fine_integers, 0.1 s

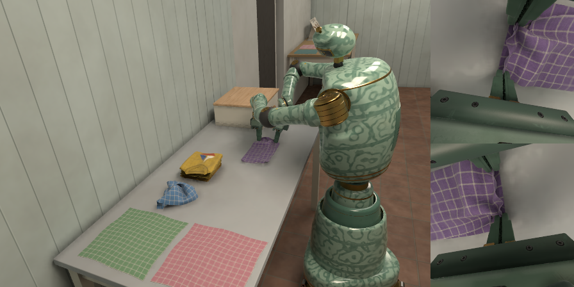R 405 -128 795, 23 6 -97, 2 -100 -6, 2. L 501 -129 795, 1 4 -100, 3 100 4, 2. Base. Camera -48 1391 1558, 43 -79 -43, -90 -44 -9
40514,-12756,79514,-30603,-210,-3524,246,50124,-12900,79468,428,31309,630,185,0,0,0

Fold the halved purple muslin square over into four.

40437,-12592,80562,-30614,-196,-3438,0,50218,-12604,80408,400,31301,663,45,3,10,3
